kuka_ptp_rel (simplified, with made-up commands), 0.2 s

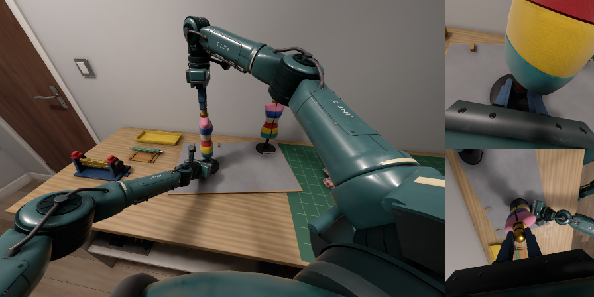R joints 107 22 -89 47 -83 106 -33, 600 -220 322, 0 0 -100, -86 52 0, 23. L joints 76 -13 -119 47 7 -11 -84, 600 -219 39, 57 -67 -47, -76 -65 0, 31. Torso joints 404. Base. Head -28 38. Camera 106 -40 525, 70 -37 -61, -47 -89 0

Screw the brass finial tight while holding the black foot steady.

R: PTP_REL {A1 1.23, A2 -0.19, A3 -2.96, A4 -0.14, A5 2.47, A6 -0.96, A7 23.66}
R: GRIP(14.6)
L: PTP_REL {A1 0.15, A2 0.07, A3 -0.03, A4 0.18, A5 0.10, A6 -0.05, A7 0.03}
L: GRIP(20.6)
SET_torso({t1 -0.8})
